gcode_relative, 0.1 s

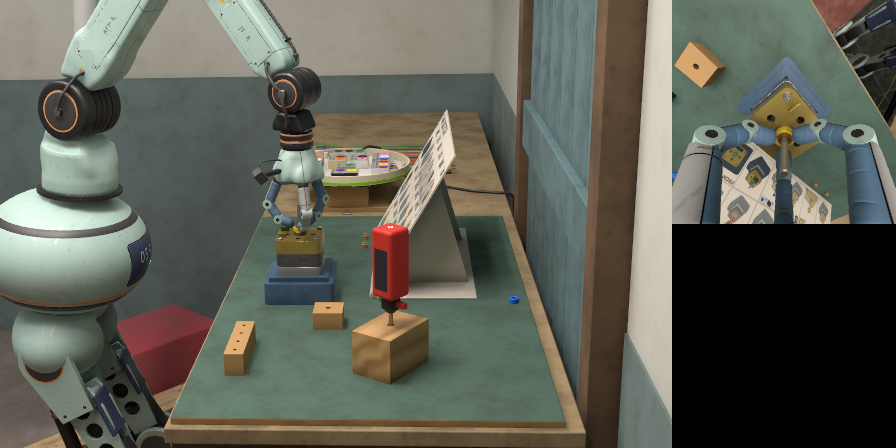R 423 -159 138, 1 0 -100, -31 95 0, 20, tips 0 -18 132, 17 9 132, -15 9 132. Base. Camera 615 -1938 693, -7 95 -29, 100 6 -2

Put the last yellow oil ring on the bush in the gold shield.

G91 G1 X0.0 Y0.0 Z8.5 A0.0 B0.0 C0.0 S28.7
M100 (middle) -1.7 1.4 0.0
